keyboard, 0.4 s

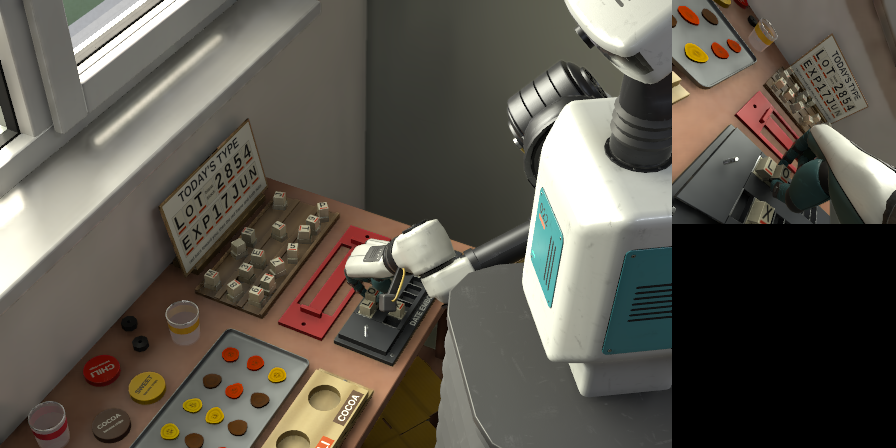R 48 1229 1187, 11 96 24, -89 -1 46, 7, tips 15 31 124, 16 60 125, 7 45 63, -10 43 56, -22 42 51. Base. Camera 1275, -1 67 74, 100 1 0

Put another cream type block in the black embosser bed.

> f8 x7
